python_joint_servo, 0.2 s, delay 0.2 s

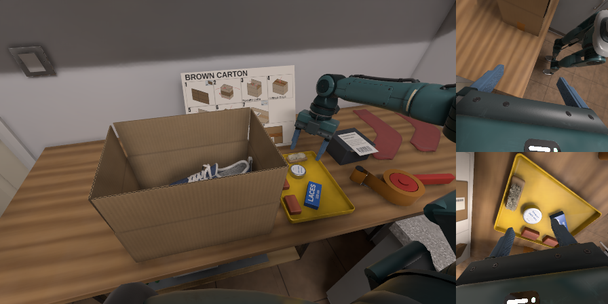R joints 87 65 -102 69 106 -81 -118, 471 -460 97, -10 19 -98, -87 -49 -1, 74. L joints 87 82 -68 90 125 -100 -73, 400 393 315, 1 -58 -81, -100 0 -1, 110. Torso joints 480. Base. Head -23 42. Camera 106 -33 545, 68 -29 -67, -39 -92 0
right.servo_j([1.522, 1.130, -1.788, 1.207, 1.848, -1.407, -2.057])
right.gripper.move(0.074)
left.servo_j([1.518, 1.426, -1.193, 1.568, 2.182, -1.747, -1.275])
left.gripper.move(0.110)
torso.move(0.480)
base.move(0.000, 0.000, 0.000)
head.move(-0.402, 0.733)

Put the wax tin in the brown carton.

right.servo_j([1.393, 1.094, -1.787, 1.197, 1.844, -1.278, -2.055])
